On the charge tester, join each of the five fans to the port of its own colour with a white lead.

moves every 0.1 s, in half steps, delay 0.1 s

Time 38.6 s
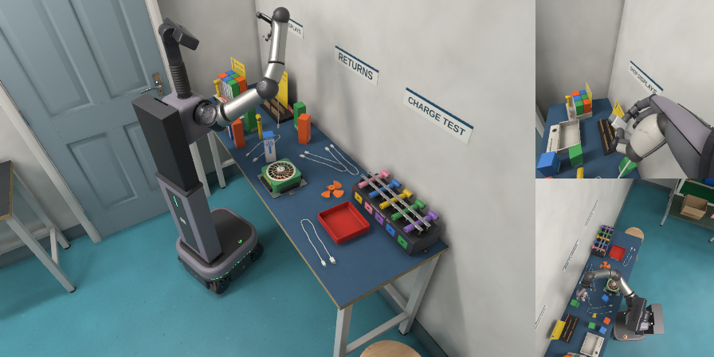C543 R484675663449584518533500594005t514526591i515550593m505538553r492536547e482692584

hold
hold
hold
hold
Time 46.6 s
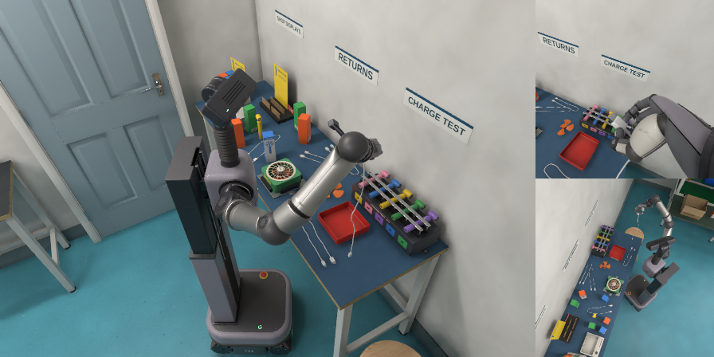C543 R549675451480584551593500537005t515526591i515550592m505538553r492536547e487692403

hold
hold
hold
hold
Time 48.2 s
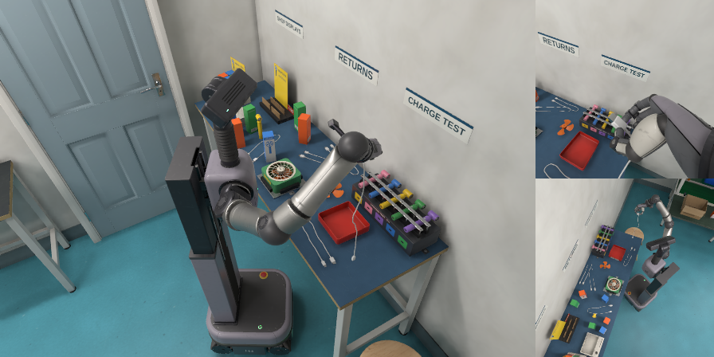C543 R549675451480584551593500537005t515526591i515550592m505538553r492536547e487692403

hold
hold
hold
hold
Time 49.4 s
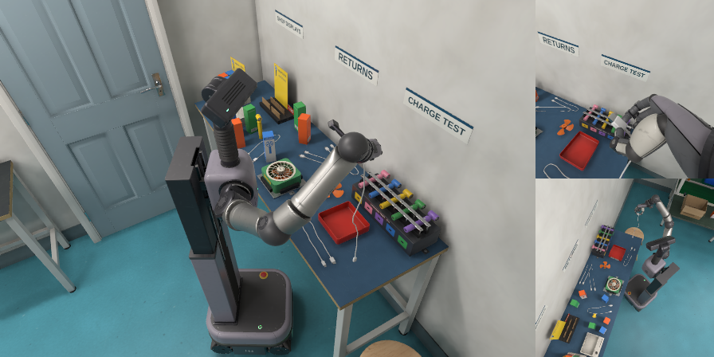C543 R549676451480584550593500537005t515526591i515550592m505538553r492536547e487692403

R502574499
R500566500
R500558507
R496562525499500498500
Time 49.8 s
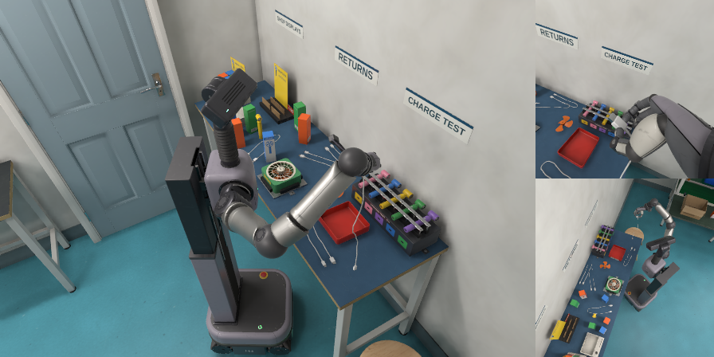C543 R550687450480584551593500537005t515526591i515550592m505538553r492536547e484698397

R492576546
R488588567496502498500e491536480
R489596583496504498500
R487600593494512497500
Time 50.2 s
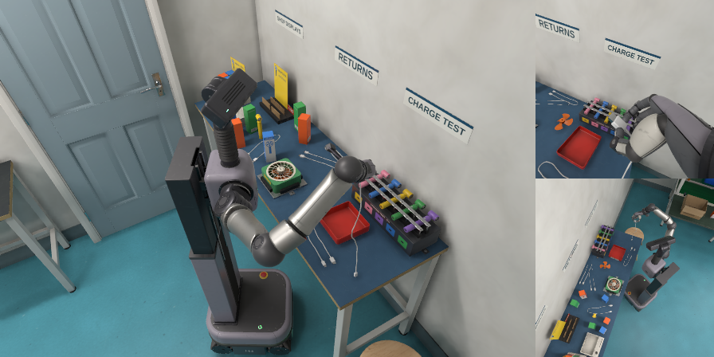C543 R549700457481585550593500537005t515526591i515550592m505538553r492536547e482703394

R488600595494520497500
R491592587495532499500
R493580576496540498500
R496568565496546498500
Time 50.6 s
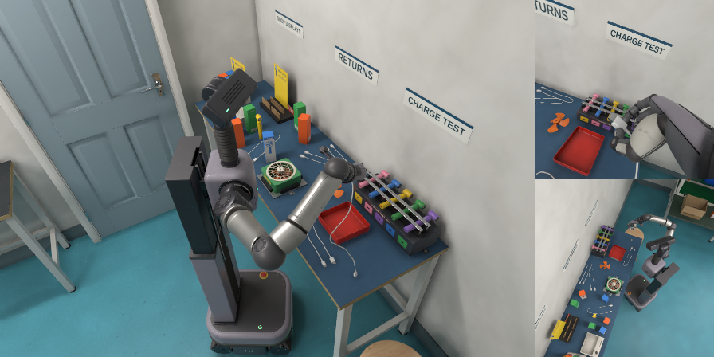C543 R548715471487586549597500525005t515526591i515550592m505538553r492536547e482705393

R498558557496550498500
R500554551497550499500e525480523
R502550547497552499500
R503552549497552499500
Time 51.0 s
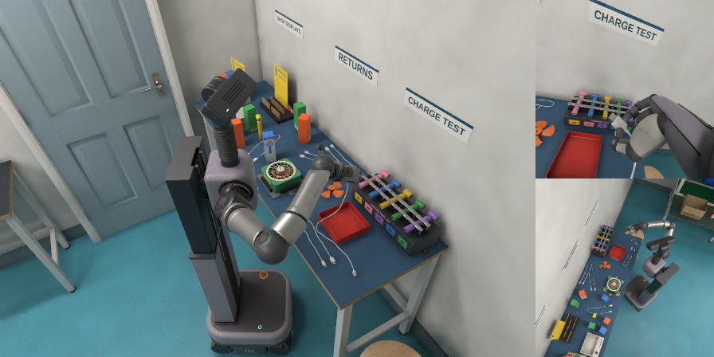C543 R548725480501588548600499499005t515526591i515550592m505538553r492536547e484702395

R505550548497552499500
R506550550497552499500
R508550549497552499500
R513550546497552499500
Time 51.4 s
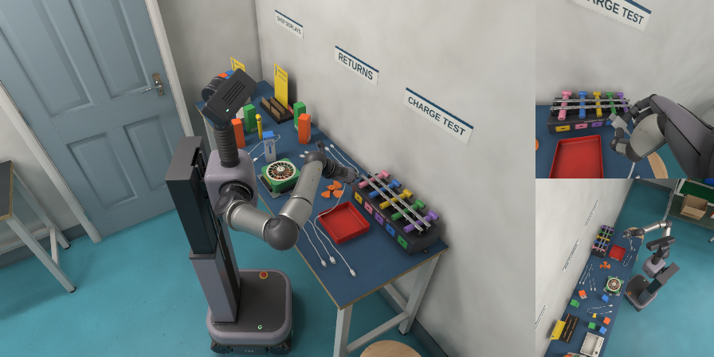C543 R549733487514588544596499471005t515526591i515550592m505538553r492536547e491697402

R518550543498550501500e563480584
R527550538497550499500e563490588
R532552535498550501500
R536552530497552499500
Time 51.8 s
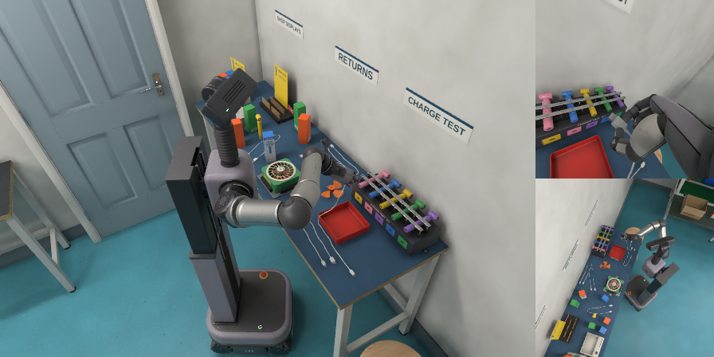C543 R553742493525589538584499446005t515526591i515550592m505538553r492536547e501693415

R541552527498552501500
R543554519497552502500
R547556509497550502500
R552558497497550502500
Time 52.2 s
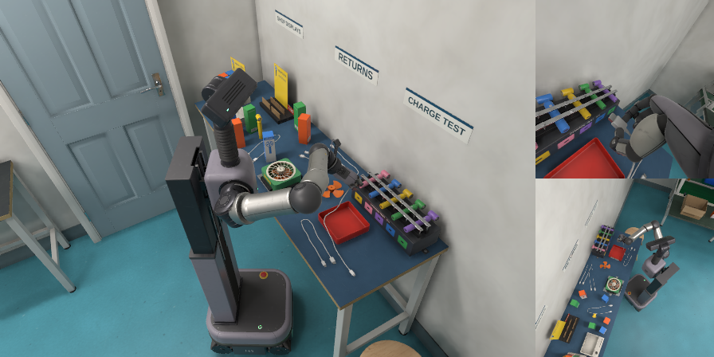C543 R560750496534590528566499425005t515526591i515550592m505538553r492536547e509694430

R555560486497550502500e534542559
R560570472498546504500
R563580456498540504500
R561592441498526504500
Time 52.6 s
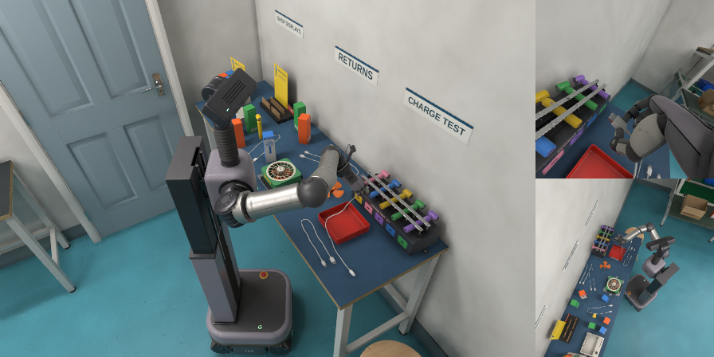C543 R569760494538591517544499410005t515526591i515550592m505538553r492536547e515699440

R555596428498514504500
R548600421496502505500e510556469
R545600415496496505500
R541598416498494504500
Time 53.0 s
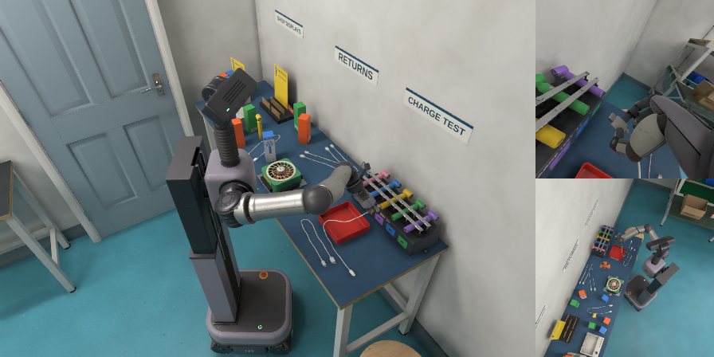C543 R578776482537592512536498407005t515526591i515550592m505538553r492536547e518708440

R539596417498494504500
R536592423499494503500
R534588427498494501500
R530576436498494501500e497548476
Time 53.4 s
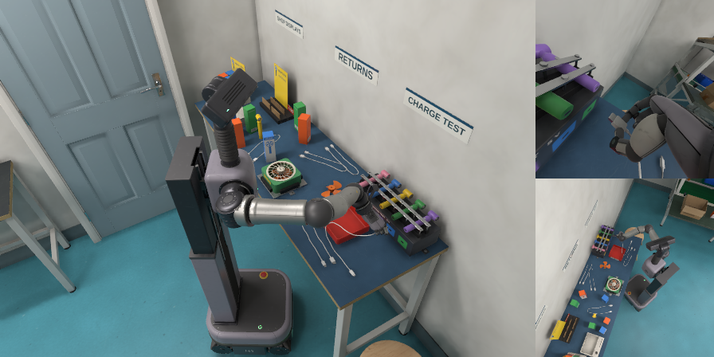C543 R585791470534593513540498408005t515526591i515550592m505538553r492536547e518716434

R525562448
R516538468
R507518484500498500500
hold
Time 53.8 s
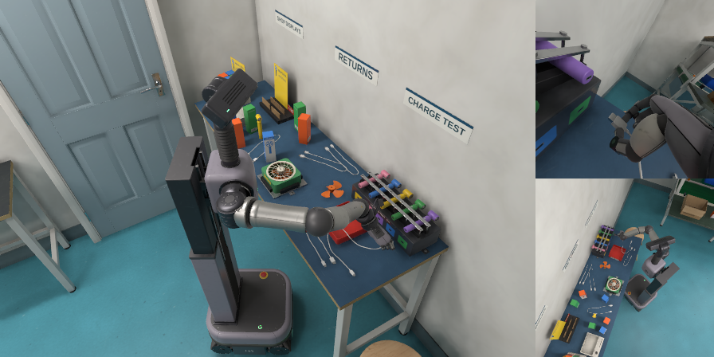C543 R589801461533593513542498409005t515526591i515550592m505538553r492536547e518723432

hold
hold
hold
R498498501
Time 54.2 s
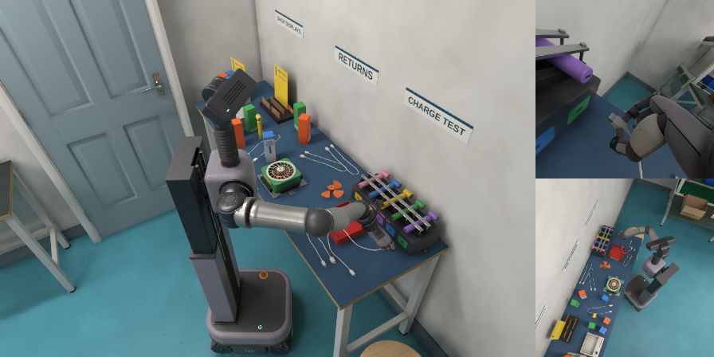C543 R589801461533593513542498409005t515526591i515550592m505538553r492536547e518723431

hold
hold
hold
hold
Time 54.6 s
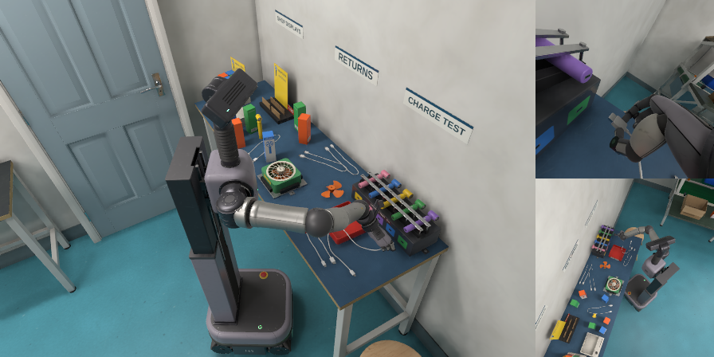C543 R589801461533593513542498409005t515526591i515550592m505538553r492536547e518723431

hold
R512514509
R525528515
R538538522
R543536526
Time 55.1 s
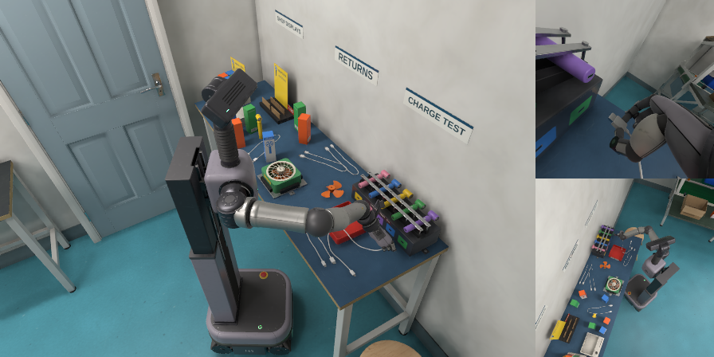C543 R590803462533593513542498409005t515526591i515550592m505538553r492536547e518725433

R542528524
R535522521
R524512514
hold
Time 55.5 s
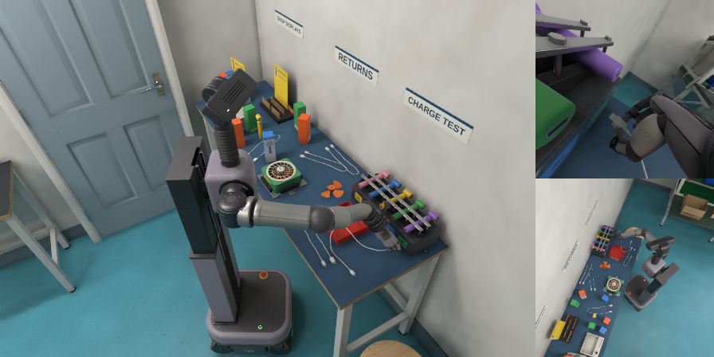C543 R597808465533593513542498409005t515526591i515550592m505538553r492536547e520731441

hold
hold
hold
hold
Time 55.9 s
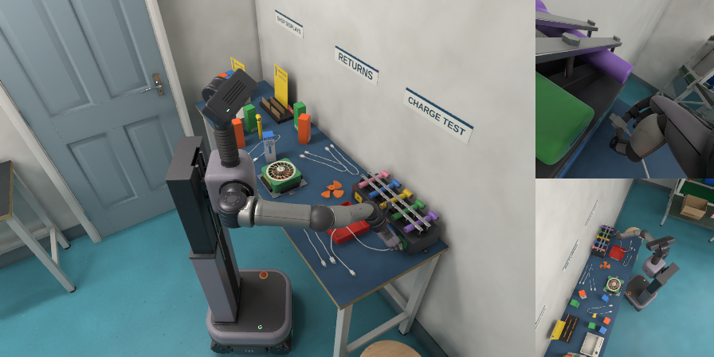C543 R599809466533593513542498409005t515526591i515550592m505538553r492536547e520733443

hold
R501498502500490500500
R502498503501484502500
R505498504501484502500
R505498504
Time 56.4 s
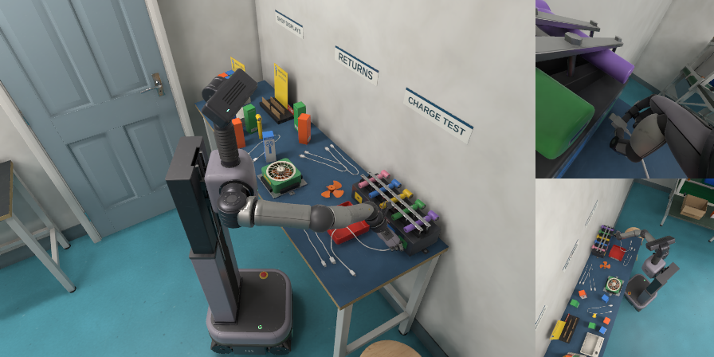C543 R599810466533593515545498411005t515526591i515550592m505538553r492536547e520732442

R506498506
R506498506
R505498504t500512494
R504498502
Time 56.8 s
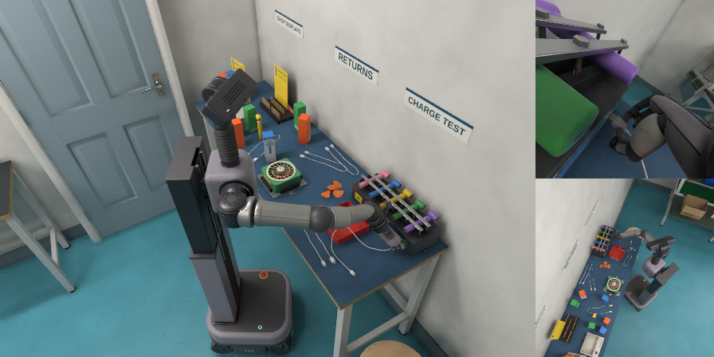C543 R600809467531594516549499413005t515526591i515550592m505538553r492536547e520732442

hold
hold
hold
hold
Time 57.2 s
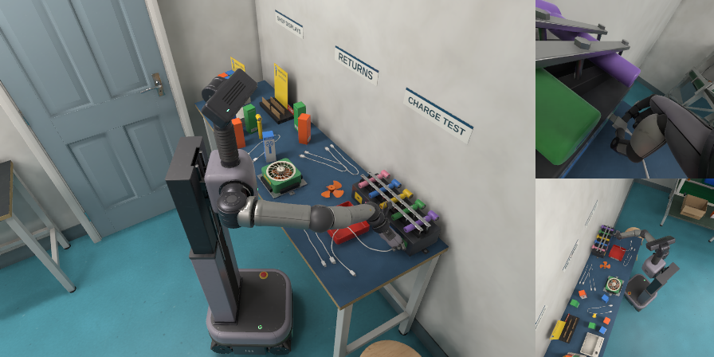C543 R601810467531594516549499413005t514526590i515550592m505538553r492536547e520733443

hold
hold
hold
hold
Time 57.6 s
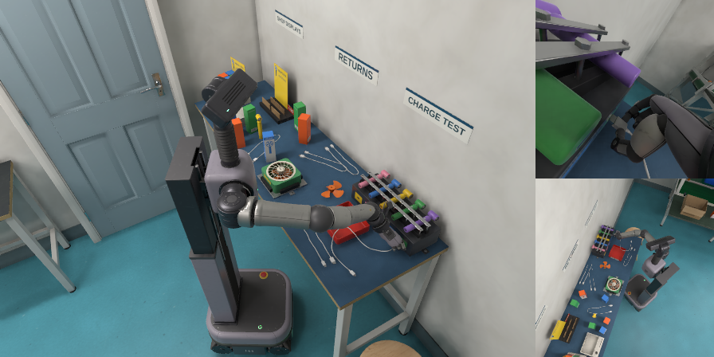C543 R601809467531593516549499413005t513526590i515550592m505538553r492536547e520733443

R499498503
hold
hold
R497498502498504501500
R494498501499508498500
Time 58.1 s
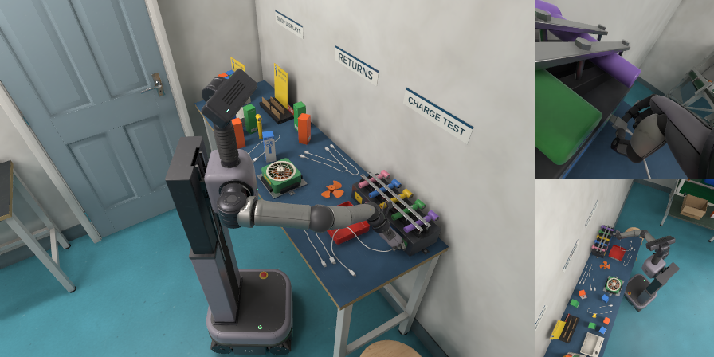C543 R601809467531593516549499413005t513526590i515550592m505538553r492536547e520733443

R493498500499514498500
R490498499498516497500
R492498498
hold
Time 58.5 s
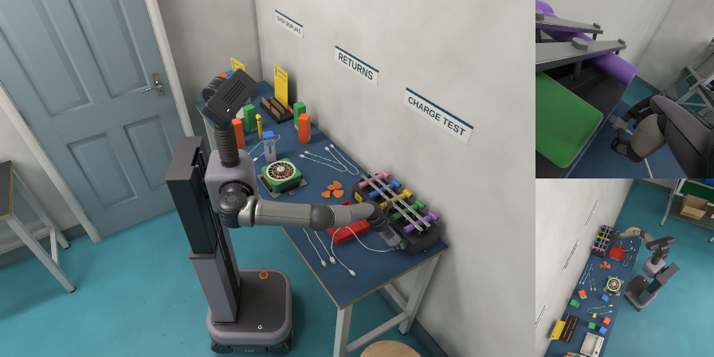C543 R600809467533593514543498410005t513526590i515550592m505538553r492536547e520733444

hold
R498498501500502500500t503512494
R498498501
hold
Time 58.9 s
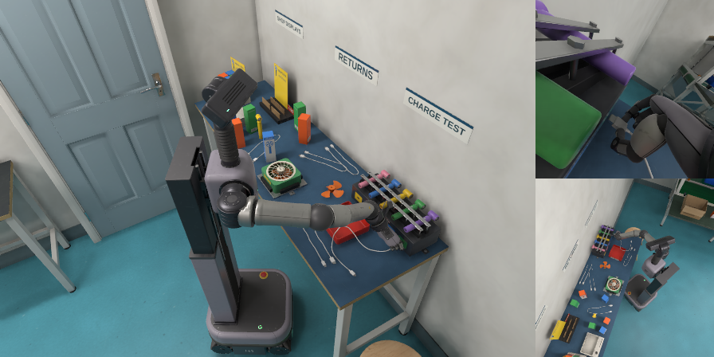C543 R600809466534593513541497409005t514526590i515550592m505538553r492536547e521733445

hold
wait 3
R497498499
hold
hold
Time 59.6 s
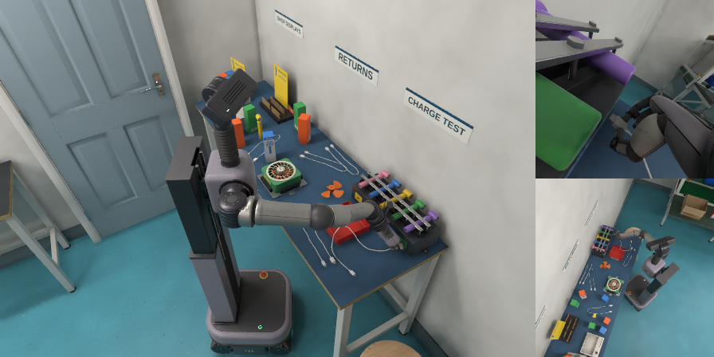C543 R600809466534593513541498409005t514526591i515550592m505538553r492536547e521733445

hold
R501498502501492502500
R503498501500484504500
R505498501500484504500
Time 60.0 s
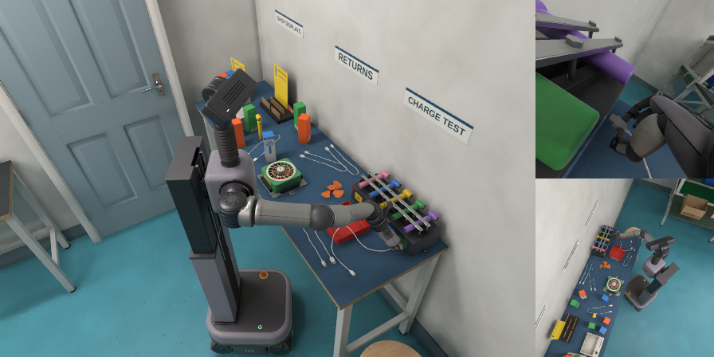C543 R600809466533593513542498409005t514526591i515550592m505538553r492536547e520733444

R505498501
R505498504501496502500
R505498504
hold
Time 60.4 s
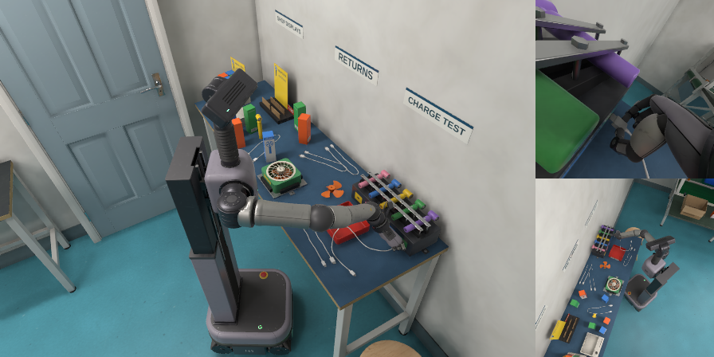C543 R601810466531594515548499412005t514526591i515550592m505538553r492536547e520733443

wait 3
R499498503
hold
hold
R498494504500506500500t502511495i502490495
R498490504500510500500t502510495i502491495
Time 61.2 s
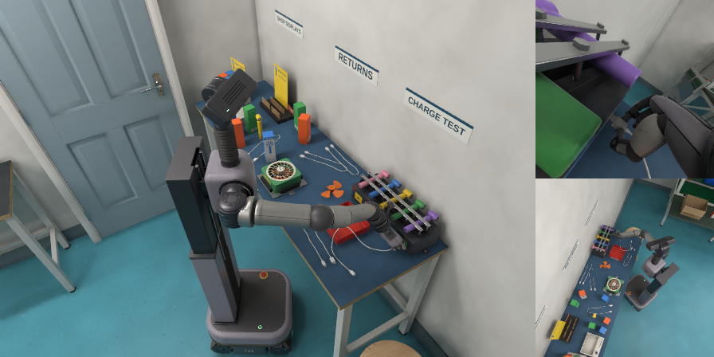C543 R601810466531594516548499412005t514526591i515550592m505538553r492536547e520733444

R499490505500510500500t502509496i501492496
R498492504t502508496
hold
Ri501493496
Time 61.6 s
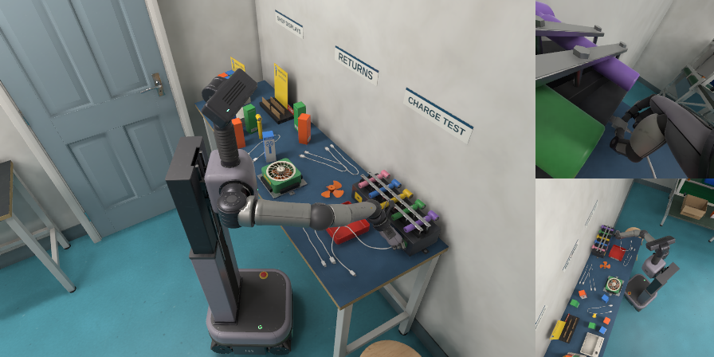C543 R601808467531594515544500410005t515526590i515550592m505538553r492536547e521733445

Rt501507496
hold
hold
R500498500t501512494i502489494m500500501
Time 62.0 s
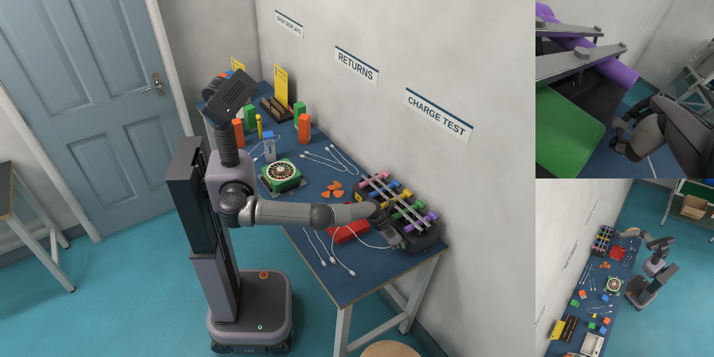C543 R601808467531594514543499410005t515526590i515550592m505538553r492536547e521733445

R501498502t502519490i504484490
R502498503501502497500t502520488i504482488
R504498507502506496500t502521488
R507498508504508491500i504481487m500500499e498510504
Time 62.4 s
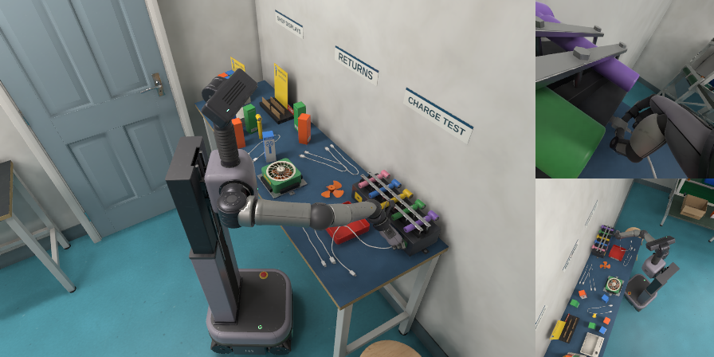C543 R601808467531594514543499410005t515526590i515550592m505538554r492536547e521733445

R508498509505510488500t503520488
R508498509505506488500
R505498509
hold
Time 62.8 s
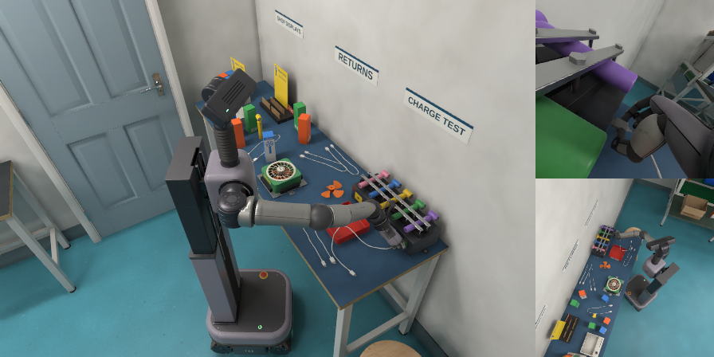C543 R602808467537592515539499408005t513527590i515551593m505538553r492536547e520734446

hold
hold
R501498506500500500500
hold
hold
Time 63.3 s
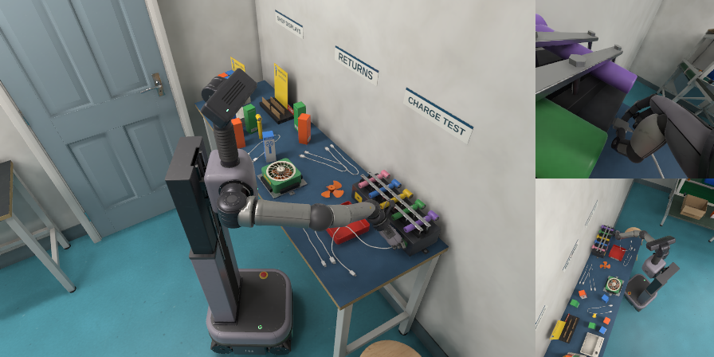C543 R602808467538591515538499408005t513527590i516551593m505538553r492536547e520734446

R502498508508508498500t506523485i505478483
R504498511515516494500t506527481i506474478
R507498512508518486500t507528480i507474477
R508500514498512480500t507529478i507473476
R510500513503508482500
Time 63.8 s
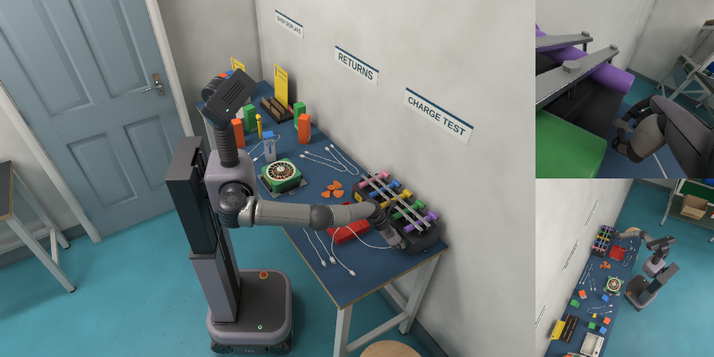C543 R602808468541589517532503405004t512527590i515551593m505538553r492536547e520735446

R511498515514504485500
R511498510509502488500
R511496510496500489500t508527479i508471475
R512496512496498493500
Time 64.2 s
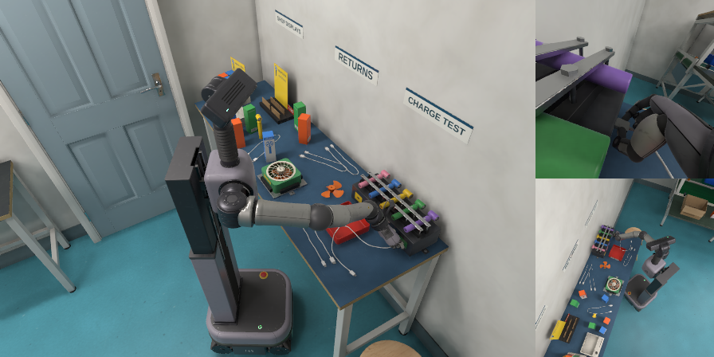C543 R603809469550585518529503404004t512529590i515553593m505538553r492536547e520735446

R512496512504498500500
R511496510510498501500
Rt508525480i508470474
hold
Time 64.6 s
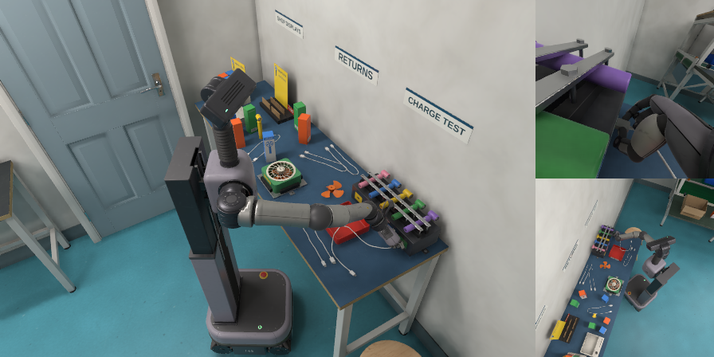C543 R603809469551584518529503404003t512529590i514553593m505538553r492536547e520735447

hold
R507496508496494500500t507521487i506475483
R505496504491488501500t503508497i502490496
R504496502489484504500t500499500i500501500
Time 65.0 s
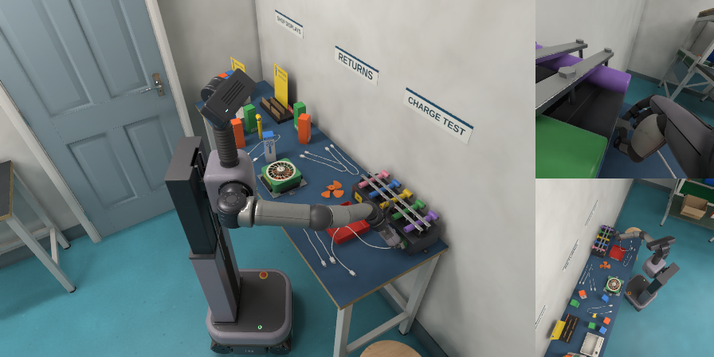C543 R604808469551584519530503405003t511529590i514553593m505538553r492536547e520735446

R501496502491484508500t500498500i500502500
R500498500492488510500t500496500i499504500
R496496498495492507500t500495500i499504499
R490476494498494504500t501490501i499507498m500499504r500499503e500486477
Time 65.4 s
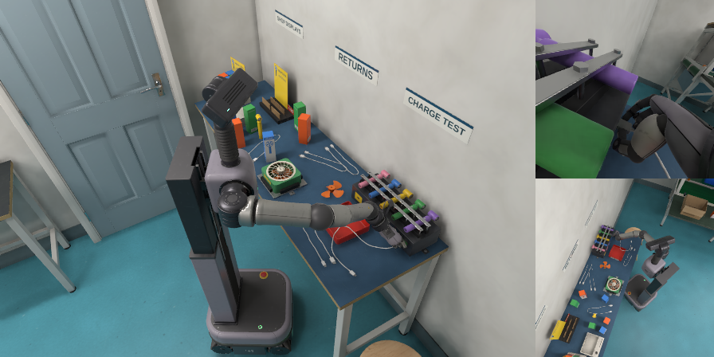C543 R604808469546587518538500407007t511527590i514556593m505538553r492536547e521734446

R481454491500496500500t502493501i500504499m500498506r500499504
R461434481503492494500i500502499m500498506r500499504
R442428472508490486500t502499500m500500505r500499505
R434434467509488483500m500501504r500499504
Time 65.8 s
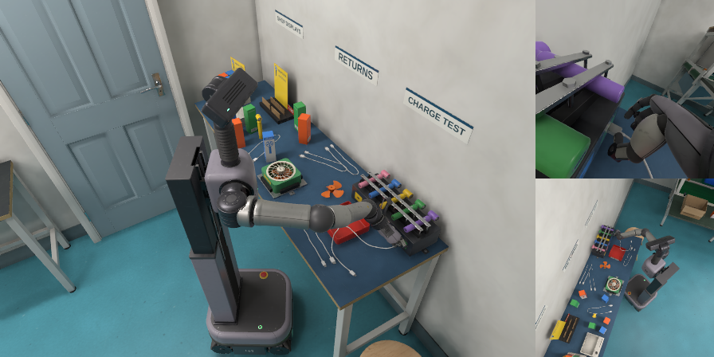C543 R601802467546586520541499409016t513519591i514560592m505535558r492535551e520729440

R438448469509490483500
R457466481507492489500r500500502
Rm500500501
hold
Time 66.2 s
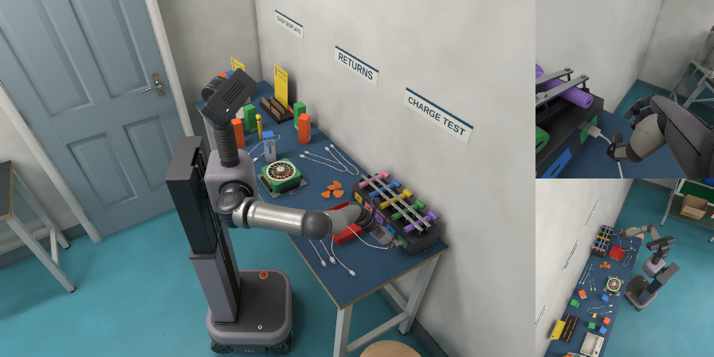C543 R592794462552581526546500411017t514519590i514560592m505537562r492534555e516720426

hold
hold
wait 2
R483484503494488506500t500501500i500499500
R470470504491474512500t501508498i501492497m500500499r500500499
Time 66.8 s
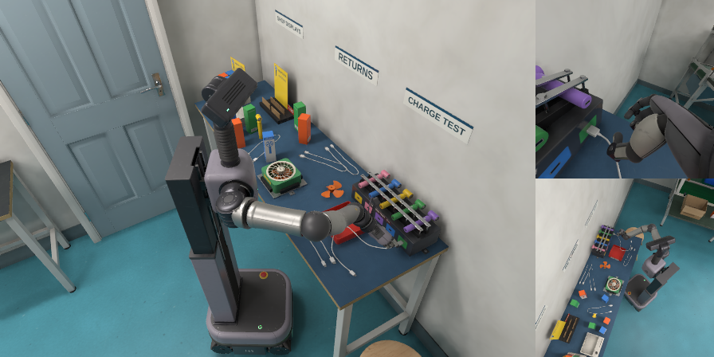C543 R592793462552581527546500411017t514519590i514560592m505536562r492534556e515719424

R458456504487462517500t500503500i500497500m500500501r500499500
R452450505486458520500t501507498i501493498m500500499r500500499
R450448506484456521500t502516493i503486493m500500498r500500498
R450448506483456519500t500499500i500498500m499500500r500501500
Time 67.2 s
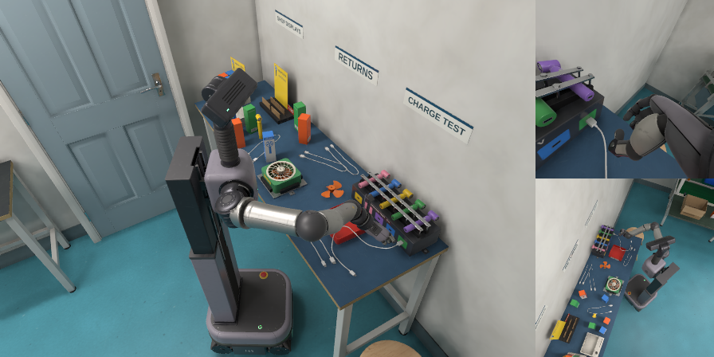C543 R585787463539587530562499422008t514525589i515554590m505536562r492534555e512713420

R453452507482458517500t501506498i501493498m500500499r500500499
R457456506486462515500t499490504i498509505m500500502r500500502e467462471
R469468507490472511500
R483482503494484506500r500500501
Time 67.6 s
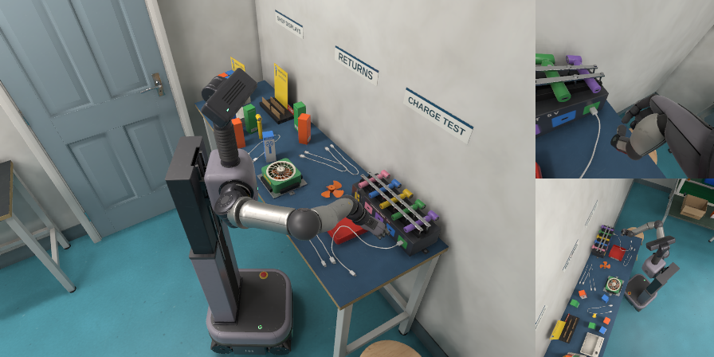C543 R577780463524592530578500437003t515528589i516550590m505536562r492534555e507705415

hold
hold
hold
hold
R497500502
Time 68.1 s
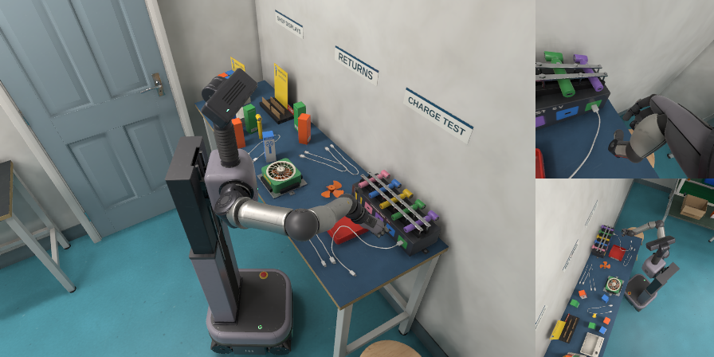C543 R576779464521593529581500441011t514523590i515556592m505536563r492534555e505703413

R496502505501500502500
R492506510503498505500
R486512515506498510500
R478516522509496516500
R471522529514496520500e503498505
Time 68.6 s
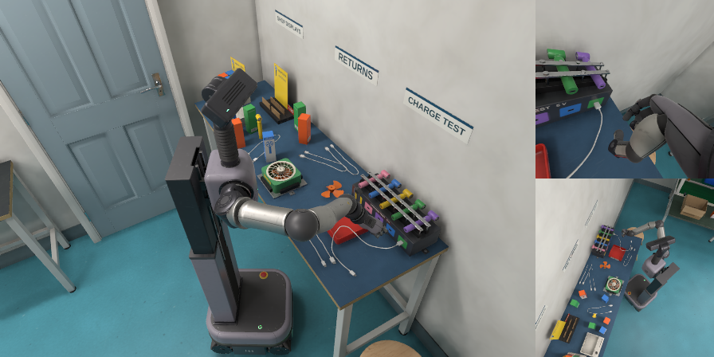C543 R575780465518593531581504442011t514523590i515556592m505536563r492534555e505703413

R465524535519494524500e504498507
R458526543523494528500e503494510
R453526551528492532500e505498509
R451522559534494534500e505496509
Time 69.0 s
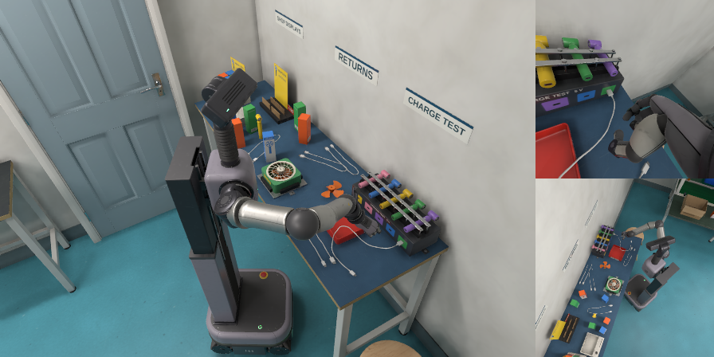C543 R569784470505591541581520446011t514523590i515556592m505536563r492534555e505703414

R448518565538494533500e506498510
R449512572543496533500e506498510
R452504577549498532500e506498510
R459492580552504530500e507498512
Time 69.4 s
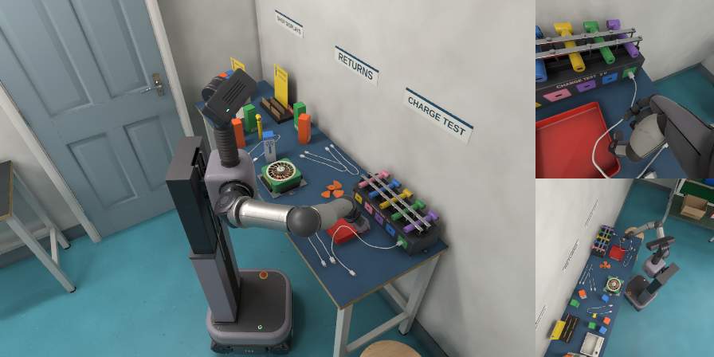C543 R560787481487580558577545455011t514523590i515556592m505536563r492534555e506703416

R469484581556508525500e507498512
R481474578557514522500e508498514
R497468574558522517500e508500514
R513462566558530512500e508500514
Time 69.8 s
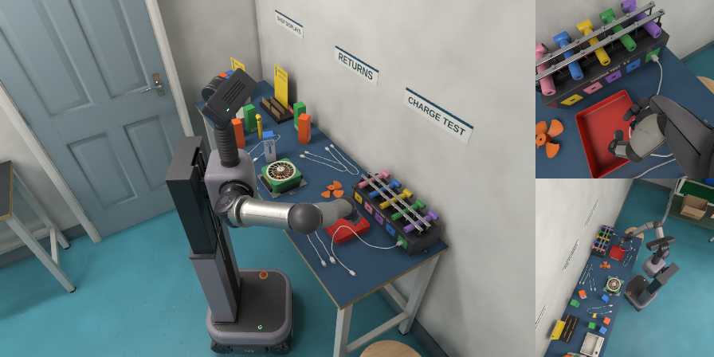C543 R555784494480557580568567469011t514523590i515556592m505536563r492534555e507702418

R530460554555538507500e508500514
R546462538550546503500e508498518
R561466520544554500500
R572474500536562498500e507498517
